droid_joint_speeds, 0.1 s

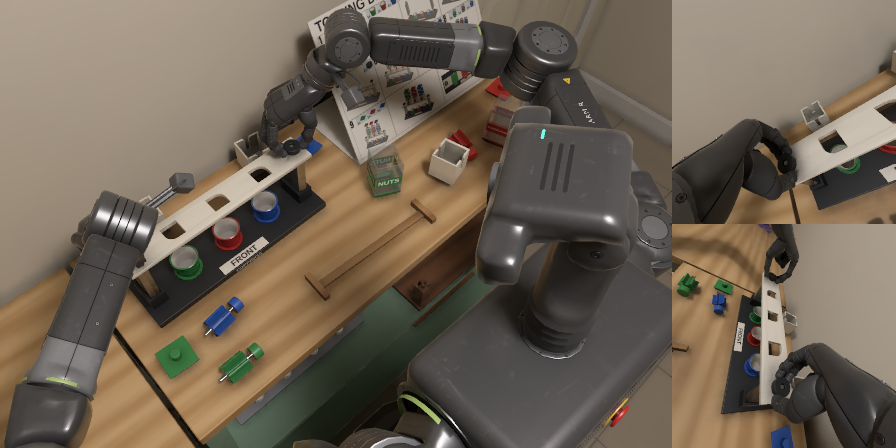R joints 104 30 -88 82 105 -61 -15, 562 -47 149, 0 0 -100, 43 90 0, 22, tips 15 28 124, 24 65 125, 7 66 125, -10 40 62, -21 40 56. L joints 122 57 -109 105 73 -68 59, 549 282 148, -1 0 -100, -99 -12 1, 22, tips 16 -27 124, 23 -65 125, 6 -65 124, -10 -40 60, -21 -39 54. Torso joints 228. Base. Camera -15 331 905, 43 -36 -83, -65 -76 -1

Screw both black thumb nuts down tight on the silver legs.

[0.41, -0.01, -0.56, 0.54, -1.07, 0.20, 2.49, 0.93, 0.001, -0.047, 0.019, -0.003, 0.025, 0.008, -0.006, 0.018, 0.010, 0.000, 0.000, -0.013, -0.007, 0.006, -0.010, -0.25, 0.24, 0.23, -0.36, 1.04, 0.67, -2.35, 0.93, -0.002, -0.010, -0.011, 0.000, 0.000, 0.000, 0.000, 0.000, 0.000, 0.000, 0.000, 0.000, 0.000, 0.000, 0.000, 0.007, 0.000, 0.000, 0.00]
